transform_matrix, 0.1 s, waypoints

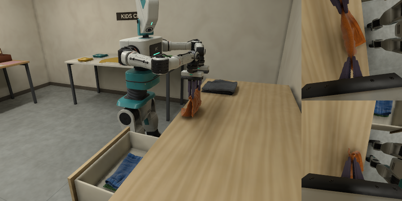R 424 -86 960, 0 0 -100, -100 3 0, 8. L 425 93 960, 0 0 -100, -100 2 0, 8. Base. Camera 740 -1341 1436, -41 84 -36, 91 42 -3
right matrix: -0.028 -1.000 0.002 0.424 -1.000 0.028 -0.002 -0.086 0.002 -0.002 -1.000 0.960; gripper: 0.008
left matrix: -0.020 -1.000 0.001 0.425 -1.000 0.020 -0.002 0.093 0.002 -0.001 -1.000 0.960; gripper: 0.008
base: 0.000 0.000 0.000

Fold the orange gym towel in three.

right matrix: -0.029 -0.998 0.055 0.440 -1.000 0.029 -0.003 -0.086 0.002 -0.056 -0.998 0.941; gripper: 0.006
left matrix: -0.021 -0.998 0.053 0.441 -1.000 0.021 -0.002 0.094 0.001 -0.053 -0.999 0.941; gripper: 0.007
